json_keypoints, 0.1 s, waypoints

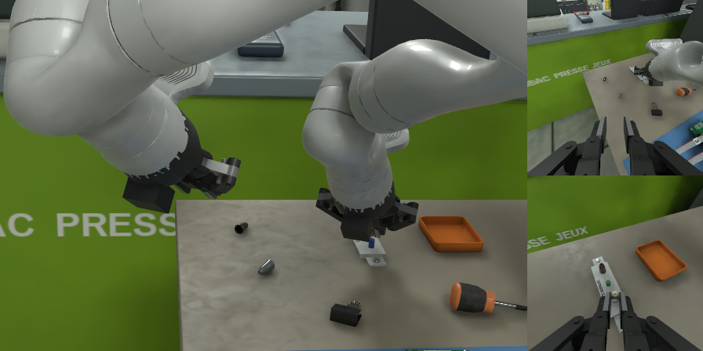R 297 -453 52, -25 -68 -69, -94 34 0, 11. L 521 -234 193, -28 -76 -59, -93 36 -2, 24. Camera 493 597 525, -5 -93 -36, -100 3 5
{"right": {"points": [326.5, -371.3, 134.3, 311.5, -458.4, 51.7, 282.3, -448.0, 51.8]}, "left": {"points": [555.2, -142.9, 263.1, 501.0, -226.1, 192.3, 541.8, -241.8, 193.1]}}

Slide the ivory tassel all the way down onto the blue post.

{"right": {"points": [321.1, -383.1, 142.2, 304.5, -458.2, 49.6, 285.6, -451.8, 49.9]}, "left": {"points": [555.0, -142.4, 263.6, 500.8, -225.6, 192.8, 541.6, -241.4, 193.5]}}
